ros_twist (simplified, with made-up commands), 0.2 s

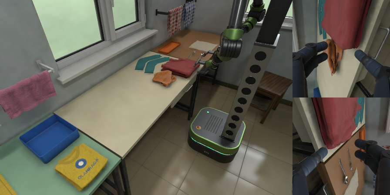R 274 -107 257, 86 -1 -50, 50 -7 86, 50, tips 0 -34 145, 12 33 147, -12 33 147. L 275 100 257, 87 0 -50, -50 -8 -86, 50, tips 0 34 146, 12 -33 147, -12 -33 146. Base. Camera -128 1383 979, 46 -63 -62, -82 -57 -3

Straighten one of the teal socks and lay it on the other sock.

right_twist: {linear: {x: 0.117, y: -0.042, z: 0.114}, angular: {x: 0.42, y: 0.15, z: -0.26}}
right_gripper: {position: 0.050}
right_thumb: {thumb_x: 0.000, thumb_y: 0.000, thumb_z: 0.000}
right_index: {index_x: 0.000, index_y: 0.000, index_z: 0.000}
right_middle: {middle_x: 0.000, middle_y: 0.000, middle_z: 0.000}
left_twist: {linear: {x: 0.120, y: -0.009, z: 0.114}, angular: {x: -0.42, y: 0.18, z: 0.26}}
left_gripper: {position: 0.050}
left_thumb: {thumb_x: 0.000, thumb_y: 0.000, thumb_z: 0.000}
left_index: {index_x: 0.000, index_y: 0.000, index_z: 0.000}
left_middle: {middle_x: 0.000, middle_y: 0.000, middle_z: 0.000}
cmd_vel: {linear: {x: 0.000, y: 0.000}, angular: {z: 0.00}}
